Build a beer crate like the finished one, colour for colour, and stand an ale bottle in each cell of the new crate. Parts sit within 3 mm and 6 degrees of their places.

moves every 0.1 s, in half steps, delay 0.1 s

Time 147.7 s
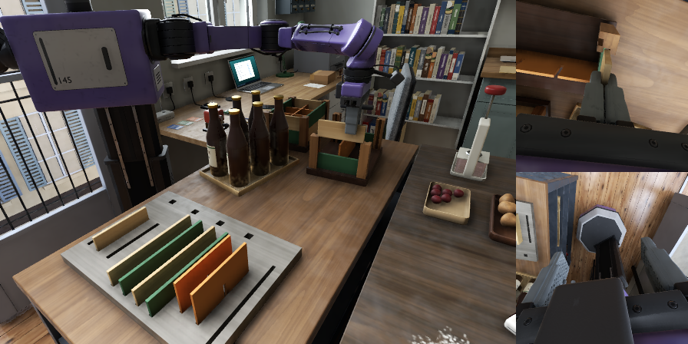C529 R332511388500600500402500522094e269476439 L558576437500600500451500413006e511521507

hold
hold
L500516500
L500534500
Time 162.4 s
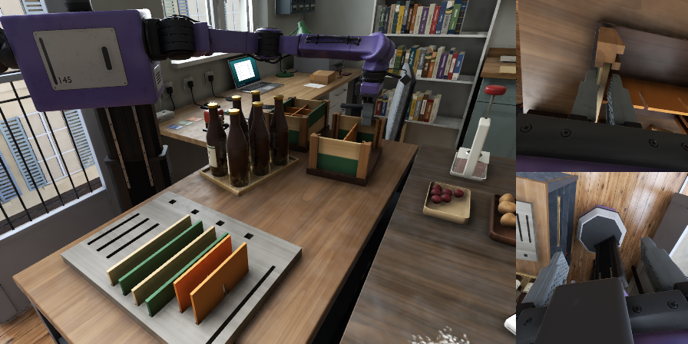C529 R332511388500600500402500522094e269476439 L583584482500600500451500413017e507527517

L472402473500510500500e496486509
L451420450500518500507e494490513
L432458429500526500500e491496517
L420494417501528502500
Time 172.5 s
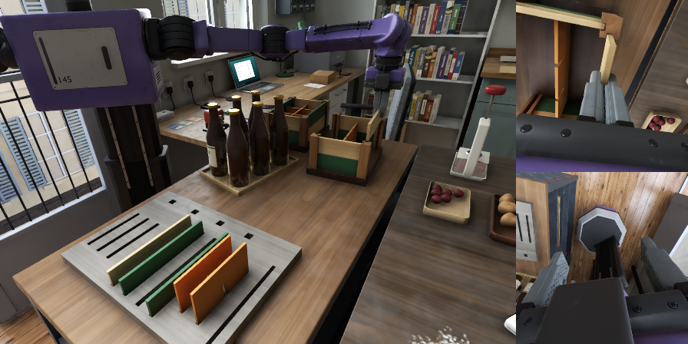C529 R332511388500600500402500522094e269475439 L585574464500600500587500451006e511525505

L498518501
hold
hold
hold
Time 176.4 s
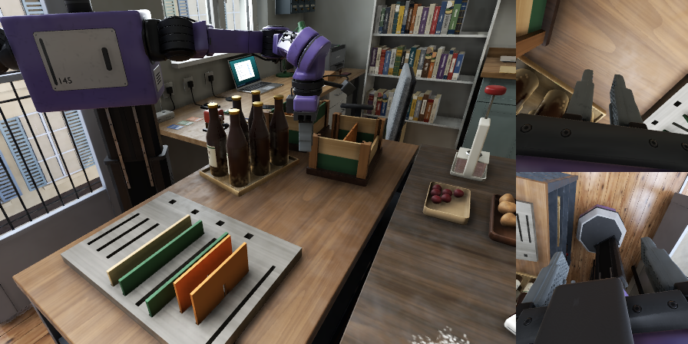C529 R332511388500600500402500522094e269476439 L523577419501600500471500404024e512525502

L400504427501562502500
L400504427500562500500
L400504427500562500500
L403502428498562501500
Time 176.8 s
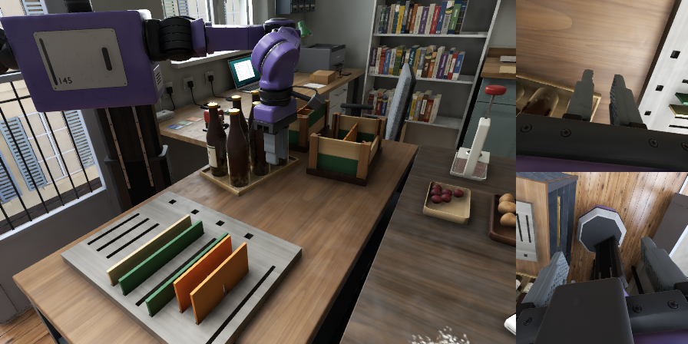C529 R332511388500600500402500522094e269476439 L505578405500600500435501424024e514519488

L403502428498562501500
L403502428498562501500
L400504427498562501500
L400504427499562503500
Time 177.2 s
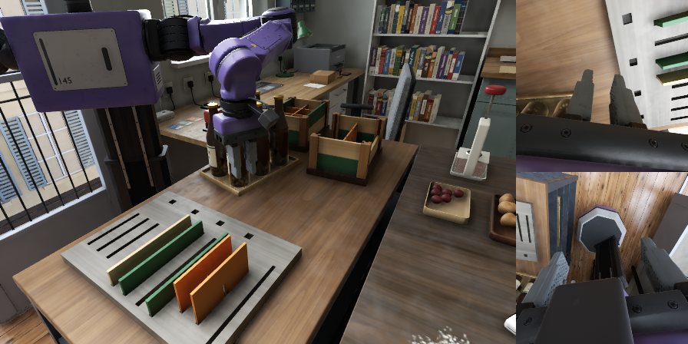C529 R332511388500600500402500522094e269476439 L487578392501600500410501456024e513512470

L402502426500562500500
L402502426500562500500
L402502426498562501500
L402504426498562501500e441506409
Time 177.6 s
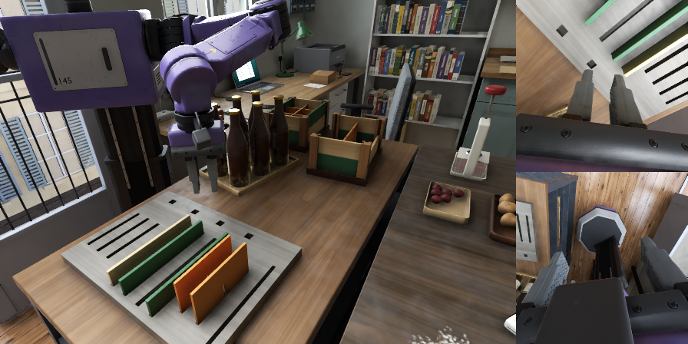C529 R332511388500600500402500522094e269476439 L468579378501600501400501495024e505508451

L402508426498562501500
L403518428498562501500
L408538432498558501500
L419556439498550501500
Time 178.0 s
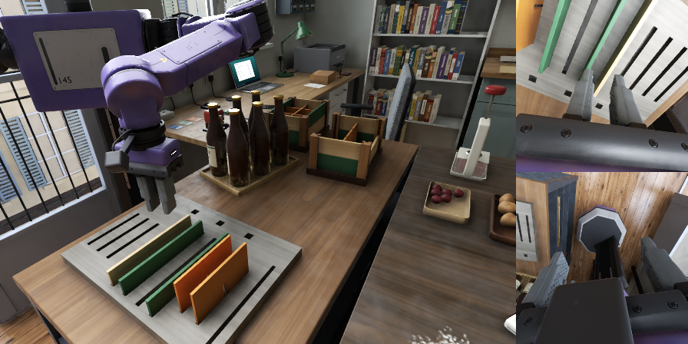C529 R332511388500600500402500522094e269476439 L450581364500600501406500535024e493509434

L445566459498534501500
L472560477498518501500e468540475
L492538491498508501500
L501516497
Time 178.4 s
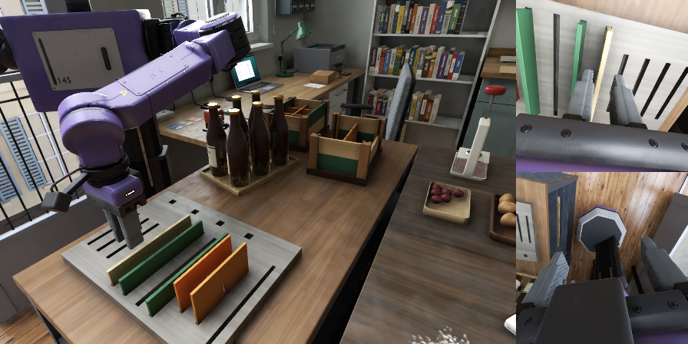C529 R331511387500600500402500522094e269476439 L438592356500600501418500557024e481516424

hold
hold
hold
L500518500
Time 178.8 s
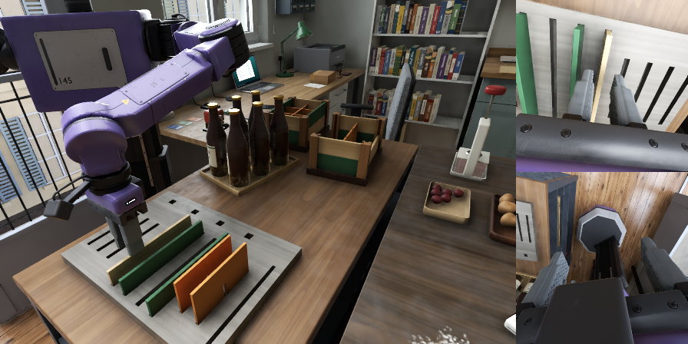C529 R332511388500600500402500522094e269476439 L438594356500600500418500558024e481517424

L502536499500498500500
L502548499
L502544499
L500530500
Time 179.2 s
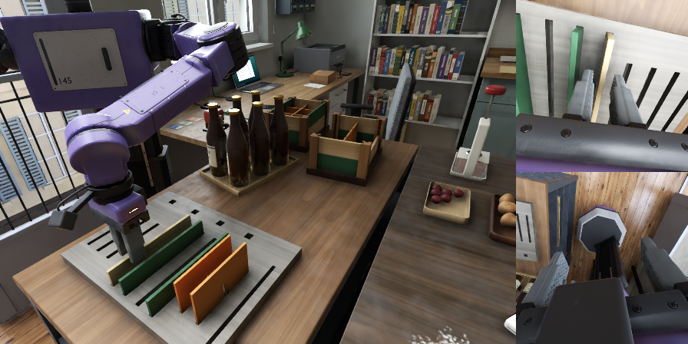C529 R332511388500600500402500522094e269476439 L438599355500600500418500557024e480520424

L500516500498500501476
hold
hold
hold
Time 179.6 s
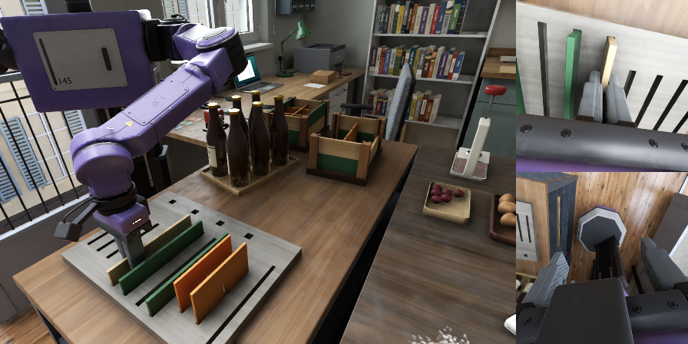C529 R332511388500600500402500522094e269476439 L438603355500600500418500557006e480522423

L500496500
L500478500
L500452500e509480504
L503418501500498500500e514468508
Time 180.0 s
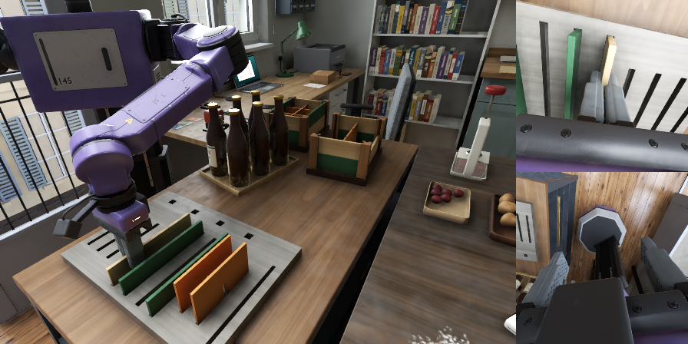C529 R332511388500600500402500522094e269476439 L438601355499600500418500557006e480521424

L508394505502496499500
L532390511502482499500
L561408520502468499500
L590440530500452500500
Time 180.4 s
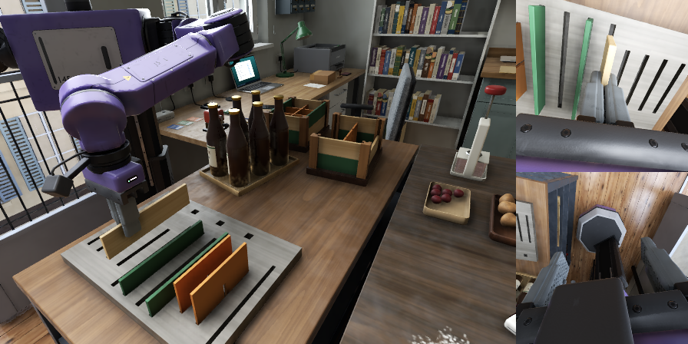C529 R331511388500600500402500522094e269475439 L441582356500600499414500551006e484513426

L607466538500444500500e565484561
L616486545503438501500
L615490548503438501500
L612490550502436499500
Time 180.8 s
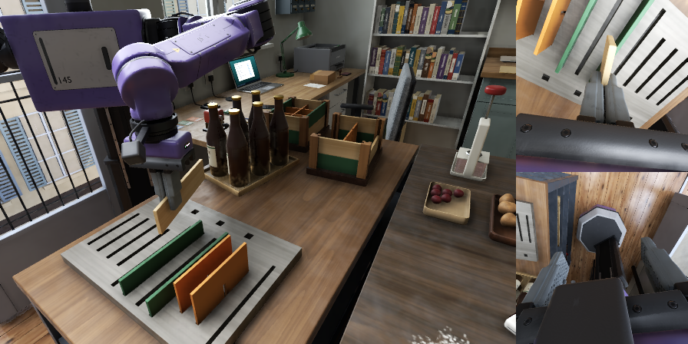C529 R332511388500600500402500522094e269476439 L461576363499600499402500518006e495508437

L609490553502436499500
L607490557502438499500
L607490562502438499500
L605492565502438499500e539516584
